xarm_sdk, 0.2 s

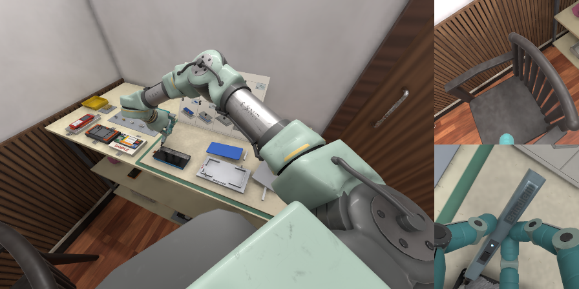R 679 -169 93, 36 -43 -83, -82 -57 -5, 9, tips 0 -19 146, 6 7 143, -6 7 143. L 353 490 335, 79 20 -58, 35 -92 16, 142, tips 0 82 147, 71 -41 147, -71 -41 147. Base. Head -33 47. Camera 93 -43 577, 57 -38 -73, -55 -83 0
right.set_servo_cartesian([678.5, -169.3, 93.0, -176.4, -33.9, -57.0])
right.set_gripper_position(54)
right.move_thumb(0.0, -18.8, 146.4)
right.move_index(6.3, 7.2, 143.1)
right.move_middle(-6.0, 7.2, 143.5)
left.set_servo_cartesian([353.0, 489.9, 334.6, 164.0, -53.1, 33.8])
left.set_gripper_position(850)
left.move_thumb(0.0, 82.0, 146.6)
left.move_index(71.1, -41.0, 146.5)
left.move_middle(-71.1, -41.0, 146.5)
base.move(0.0, 0.0, 0.0)
head.move(-33.5, 46.8)

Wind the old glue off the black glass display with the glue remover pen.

right.set_servo_cartesian([684.3, -168.2, 93.1, -176.3, -34.0, -57.0])
right.set_gripper_position(0)
right.move_thumb(0.0, -5.0, 140.1)
right.move_index(-1.7, -0.9, 137.2)
right.move_middle(1.9, -0.9, 137.5)
left.set_servo_cartesian([353.0, 489.8, 334.7, 164.1, -53.2, 33.8])
base.move(-0.1, 0.0, 0.0)
